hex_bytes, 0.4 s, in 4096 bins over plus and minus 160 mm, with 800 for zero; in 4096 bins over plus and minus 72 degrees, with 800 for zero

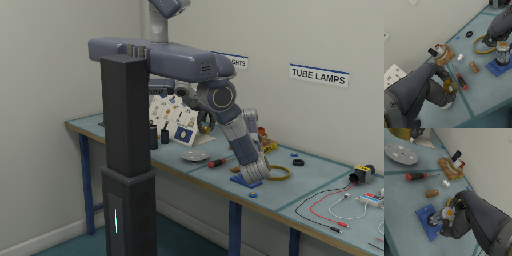R 231 734 1863, 0 100 0, 27 0 96, 18, tips 16 23 107, 17 69 107, 6 45 63, -10 43 56, -22 42 50. L 57 658 1986, 1 100 0, -77 0 -64, 32, tips 16 -22 124, 24 -69 125, 7 -70 125, -10 -43 56, -22 -42 51. Base. Camera 858, 0 31 95, 100 0 0

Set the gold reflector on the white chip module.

8077ED86D800800800F65800800800800800800800800800800800800800800800800800800800800800D19800800800800800800800800800800800800800800800800800800
